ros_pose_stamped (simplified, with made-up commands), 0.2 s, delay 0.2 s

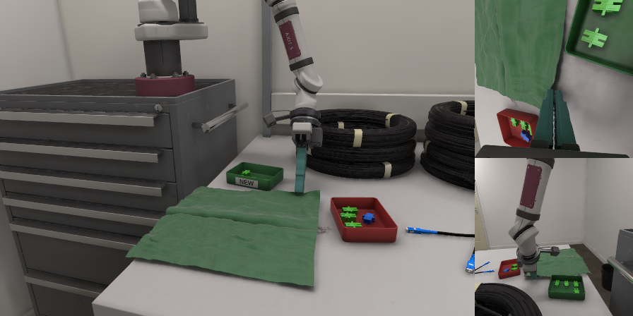R 442 148 784, 36 -35 -87, -58 64 -50, 2. Camera 978 -285 1085, -84 44 -32, 47 88 -3
pose: {position: {x: 0.4417, y: 0.1478, z: 0.7841}, orientation: {x: -0.354, y: 0.899, z: -0.236, w: 0.109}}
gripper: {position: 0.0018}

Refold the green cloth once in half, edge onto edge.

pose: {position: {x: 0.4418, y: 0.1474, z: 0.7844}, orientation: {x: -0.353, y: 0.899, z: -0.236, w: 0.108}}
gripper: {position: 0.0159}
